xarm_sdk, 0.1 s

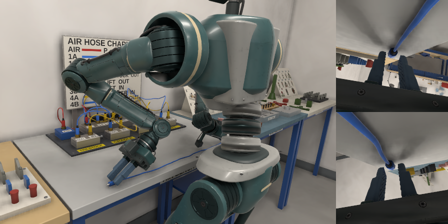R 173 -272 22, -1 -82 -57, 100 -1 -1, 23. L 176 293 22, 1 82 -58, -100 0 -1, 23. Base. Camera -397 653 408, 69 -68 -25, -69 -72 6
right.set_servo_cartesian([172.6, -272.4, 21.7, -178.6, 55.6, 90.7])
right.set_gripper_position(174)
left.set_servo_cartesian([176.2, 292.9, 22.0, -179.0, 54.8, -89.5])
left.set_gripper_position(179)
base.move(0.0, 0.0, 0.0)

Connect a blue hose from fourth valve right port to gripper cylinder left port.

right.set_servo_cartesian([172.6, -272.7, 15.5, -178.6, 55.4, 90.7])
left.set_servo_cartesian([176.0, 293.1, 15.2, -179.1, 54.6, -89.6])
base.move(-0.1, 0.0, 0.0)
